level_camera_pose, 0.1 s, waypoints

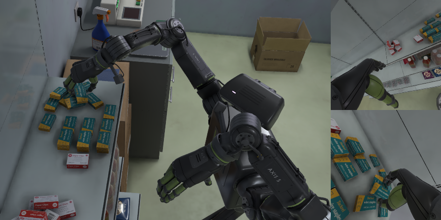R -215 991 1038, -18 96 20, -93 -10 -34, 47, tips 15 16 124, 24 78 125, 6 77 126, -10 40 66, -22 39 59. L 111 832 560, 0 100 0, 98 0 22, 96, tips 15 12 123, 21 -106 124, 4 -106 125, -13 -107 122, -28 -104 102. Base. Camera 2302, 5 72 70, 100 -8 0
R446748510482596520407490466047t500500500i500500500m500500500r500500500l500500500 L528708390500600500598500522096t500500500i500500500m500500500r500500500l500500500 B500500500

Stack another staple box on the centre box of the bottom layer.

R446750510482596520407490466041t500505500i500495500m500494500l501499500
